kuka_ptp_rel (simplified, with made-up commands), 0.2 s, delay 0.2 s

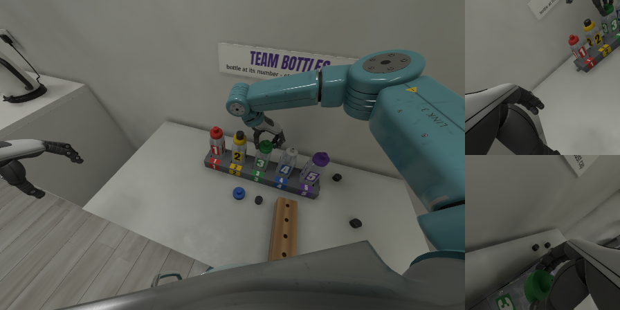R joints 99 20 -112 83 84 -105 161, 492 -206 190, -1 0 -100, -16 -99 1, 46, tips 4 15 123, 24 73 125, 6 79 126. L joints 113 96 -104 125 88 -57 5, 397 373 293, 0 0 -100, -90 43 0, 85, tips 15 3 124, 21 -97 125, 4 -97 125. Torso joints 353. Base. Camera 127 -13 622, 61 -11 -78, -18 -98 0

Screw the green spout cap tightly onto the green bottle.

R: PTP_REL {A1 2.60, A2 3.57, A3 -2.68, A4 9.91, A5 -8.26, A6 5.58, A7 -10.38}
R: GRIP(71.3)
R: SET_thumb({thumb_x 6.0, thumb_y -9.4, thumb_z 0.6})
R: SET_index({index_x -1.3, index_y 12.5, index_z 0.0})
R: SET_middle({middle_x -1.0, middle_y 10.0, middle_z 0.0})
L: PTP_REL {A1 0.00, A2 -0.02, A3 -0.01, A4 -0.09, A5 0.06, A6 0.01, A7 -0.09}
L: GRIP(84.5)
